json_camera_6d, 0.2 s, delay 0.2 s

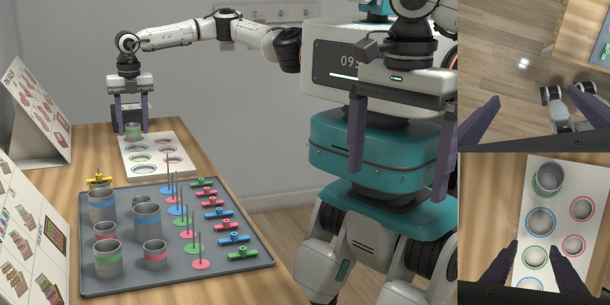R -285 -68 1505, 0 93 36, 96 -10 26, 60. L 244 37 742, 1 94 35, -65 -26 71, 128. Base. Camera 1351, -1 -94 -35
{"right": {"position": [-0.285, -0.068, 1.505], "rotation": [-0.282, -0.346, 0.895, 0.959, -0.102, 0.263], "gripper": 0.060}, "left": {"position": [0.244, 0.037, 0.742], "rotation": [-0.759, 0.232, -0.609, -0.651, -0.260, 0.713], "gripper": 0.128}, "base": [0.000, 0.000, 0.000]}

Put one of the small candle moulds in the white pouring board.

{"right": {"position": [-0.262, -0.032, 1.409], "rotation": [-0.282, -0.336, 0.899, 0.959, -0.103, 0.263], "gripper": 0.060}, "left": {"position": [0.244, 0.037, 0.742], "rotation": [-0.759, 0.231, -0.609, -0.651, -0.261, 0.712], "gripper": 0.128}, "base": [0.000, 0.000, 0.000]}
